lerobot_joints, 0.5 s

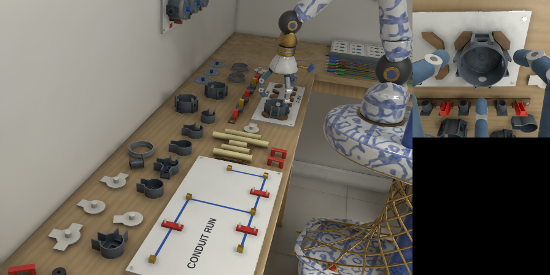R joints -5 10 25 124 -7 46 -40, 374 160 76, 1 -1 -100, 28 96 0, 88, tips 0 -51 146, 45 26 147, -45 27 147. Torso joints 490. Base. Camera -109 1453 655, 44 -75 -49, -85 -53 5
{"j1.pos": -4.9, "j2.pos": 10.4, "j3.pos": 24.5, "j4.pos": 124.4, "j5.pos": -7.0, "j6.pos": 45.8, "j7.pos": -40.0, "grip.pos": 62, "thumb_x.pos": 0.0, "thumb_y.pos": -51.5, "thumb_z.pos": 146.3, "index_x.pos": 44.9, "index_y.pos": 26.2, "index_z.pos": 146.7, "middle_x.pos": -45.5, "middle_y.pos": 26.5, "middle_z.pos": 146.9, "t1.pos": 489.6, "forward.pos": 0.0, "left.pos": 0.0, "turn_left.pos": 0.0}

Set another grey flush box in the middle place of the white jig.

{"j1.pos": -3.2, "j2.pos": 13.2, "j3.pos": 24.3, "j4.pos": 117.7, "j5.pos": -7.7, "j6.pos": 50.5, "j7.pos": -46.9, "grip.pos": 68, "thumb_x.pos": 0.0, "thumb_y.pos": -56.5, "thumb_z.pos": 146.3, "index_x.pos": 48.9, "index_y.pos": 28.2, "index_z.pos": 146.7, "middle_x.pos": -48.5, "middle_y.pos": 28.5, "middle_z.pos": 146.9, "t1.pos": 489.6, "forward.pos": 0.0, "left.pos": 0.0, "turn_left.pos": 0.0}
